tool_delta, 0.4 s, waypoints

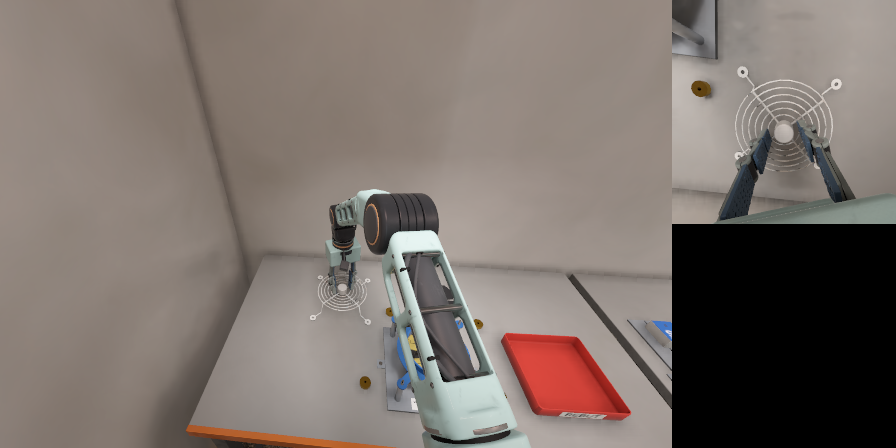R 21 706 630, 0 100 -1, -96 0 -30, 48. Base. Camera 1575, 0 59 81, 100 0 0

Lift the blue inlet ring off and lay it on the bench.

R506498470500500502500 B500500500
